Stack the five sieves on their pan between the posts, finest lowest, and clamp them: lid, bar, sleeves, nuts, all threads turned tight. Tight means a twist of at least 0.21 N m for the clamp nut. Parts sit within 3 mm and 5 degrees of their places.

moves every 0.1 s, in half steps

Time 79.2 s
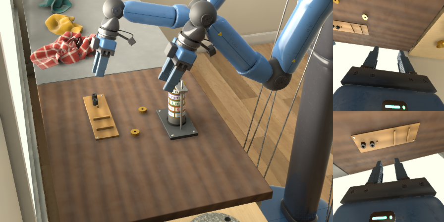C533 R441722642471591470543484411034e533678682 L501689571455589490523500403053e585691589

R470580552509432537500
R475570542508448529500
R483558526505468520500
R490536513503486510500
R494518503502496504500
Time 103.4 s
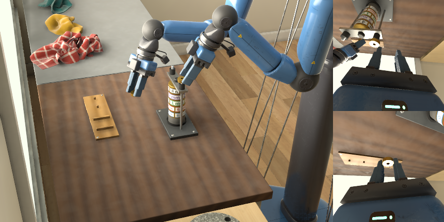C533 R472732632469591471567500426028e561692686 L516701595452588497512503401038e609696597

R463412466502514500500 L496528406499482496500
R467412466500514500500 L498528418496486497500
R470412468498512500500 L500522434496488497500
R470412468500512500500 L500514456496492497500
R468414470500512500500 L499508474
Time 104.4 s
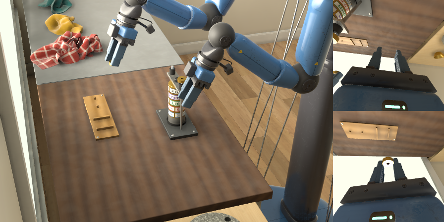C533 R458696618464591478553500415028e540678670 L515707575456589490522500402038e608696595

hold
L502500500
R500500500
hold
hold
B496500500
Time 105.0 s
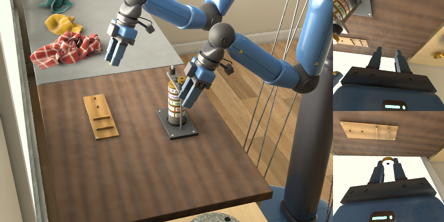C533 R458696618464591478553500415028e539678670 L516707575456589490522500402038e608696595

B486500500
B472500500
B459500500
B449500499
B443500499
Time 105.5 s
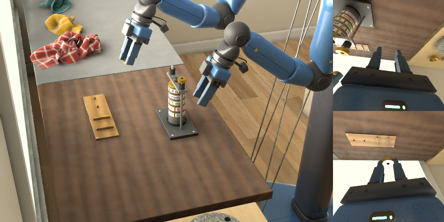C533 R469697621464591478553500415028e555678674 L527708579456589490522500402038e624696599

B440500499
B443500500
B449501500
B459501500
B471500499
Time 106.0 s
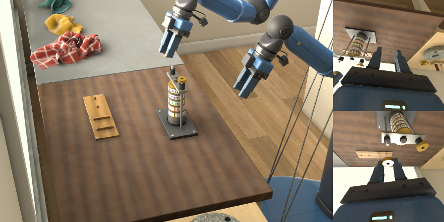C533 R503695632463590478553501415028e584678683 L561707589455589490522500402038e653696608

B485499500
hold
hold
hold
hold
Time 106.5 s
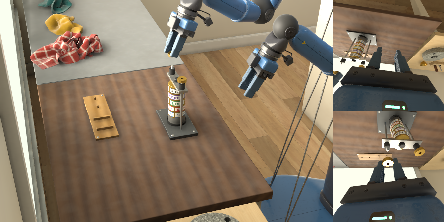C533 R505696633464591478553500415028e588678684 L563707590456589490522500402038e656696609

hold
hold
hold
hold
hold
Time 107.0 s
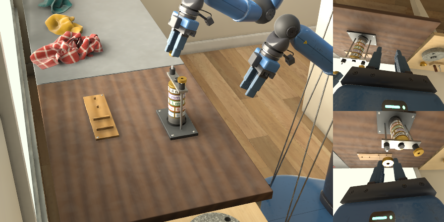C533 R506695633463590478553501415028e588678684 L564707590456589490522500402038e657696609

hold
R500508500
R504512499
R506520501
R504524501
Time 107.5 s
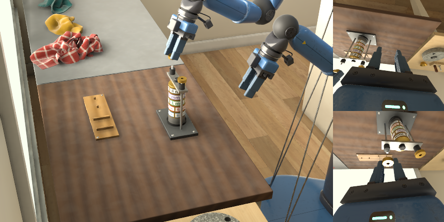C533 R506699633464591478553501415028e589679685 L564707590456589490522500402038e656696609

R502522500
R500516500500502498500
hold
hold
hold
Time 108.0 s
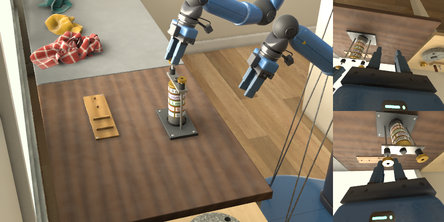C533 R506703633464591478552500415028e590679685 L564707590456589490522500402038e657696609

hold
hold
hold
hold
R498504498
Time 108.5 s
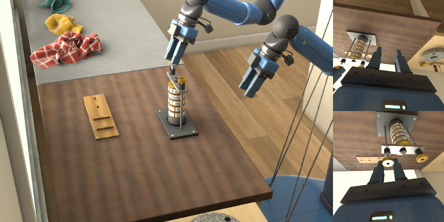C533 R506702633464591478552500415028e590679685 L564707590456589490522500402038e657696609

R498510498
R500514498
R500516500
R500512500
R500508500
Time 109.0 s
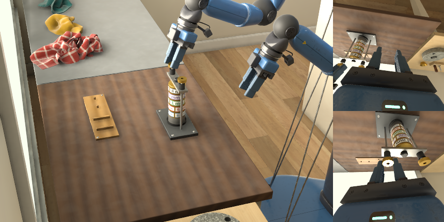C533 R506706632464591478552500415028e590680686 L564707590456589490522500402038e657696609

hold
hold
R502502500500500500510 L488498504506490499500
R502500500 L475496509514474500500
L460494515522454499500
L450492519532436498508
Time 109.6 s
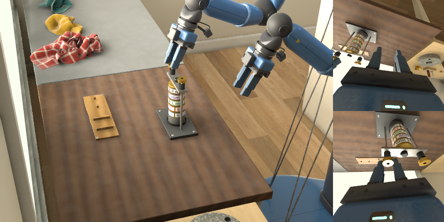C533 R506706632464591478552500415028e590680686 L559706592458590490541509409038e650696608

L446490521536426497500
R500496500 L446492519536422497500
R504486503 L446494519536420497500
R511474509 L448496519534418496500
R521472520 L450496519531416494500
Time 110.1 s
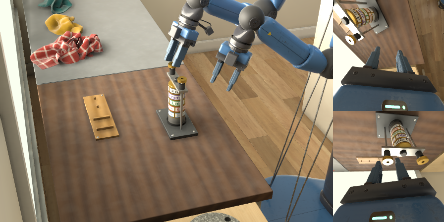C533 R507703633464591478552500415038e591680686 L544705597467594493590529467046e631690608

R526478533498502500521 L452494518529416492500
R533506554498506500500 L454494518527416490500
R538536574498510500500 L454494518525416489500
R535556584498512500500 L454492520523416487500
R531564583498512502500 L454490520519414488500
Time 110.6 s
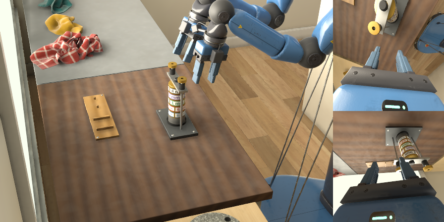C533 R516708649462590479546499411059e602689696 L530704602482598496585517549046e613680608

R527568581498514502500 L452488520516414486500
R524568578500516502500 L452490520514416484500
R523560568500514502500 L450494520510420485500
R519548556501510504500 L452502518506430487500
R515532538 L469516512503456492500
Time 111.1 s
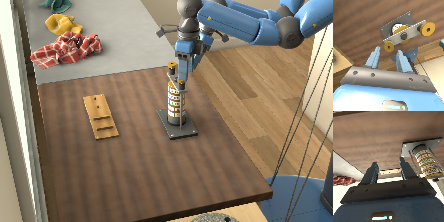C533 R522725669457589483535499406059e619695707 L517702608498600500528501596046e595663609

R509518523502502500500 L491530505501482496500
R505506509502502500500 L498532500500496500500
R502502502 L500524498
L502512500
hold
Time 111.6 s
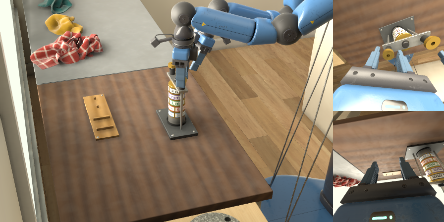C533 R524727672457589485534500406059e621696709 L515709608500600500521500598046e594662610

hold
L500500500
hold
hold
hold
hold
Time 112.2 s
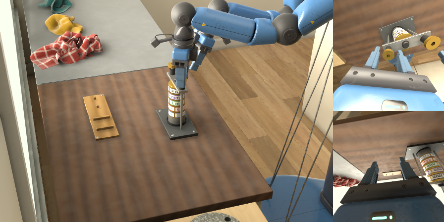C533 R524727672457589485534500406059e621696709 L515709608500600500521500598046e594662610

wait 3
L500500500500500500492
hold
hold
L500498500
hold
hold
